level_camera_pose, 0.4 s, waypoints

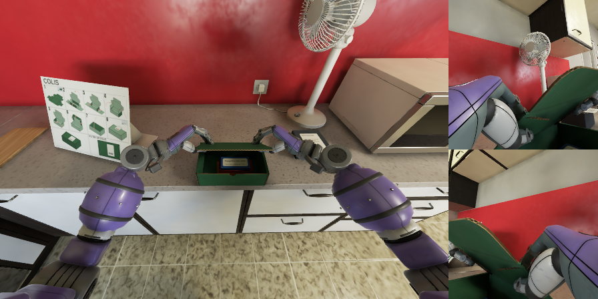R 108 356 369, -78 59 20, -30 -64 71, 4, tips 14 33 123, 20 52 124, 3 52 124, -12 50 121. L -51 357 371, 78 59 19, -31 64 -71, 4, tips 15 -33 124, 21 -52 124, 5 -52 124, -12 -50 122. Base. Head 0 46. Camera 1386, 0 72 69, 100 0 0
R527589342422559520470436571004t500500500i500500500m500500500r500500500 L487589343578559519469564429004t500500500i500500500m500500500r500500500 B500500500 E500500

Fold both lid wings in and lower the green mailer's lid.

R527590343422559519470437572000t499524490i499490495m501490494r500497498 L486590343578560519469563429009t500503500i501497500m500497500r500497500
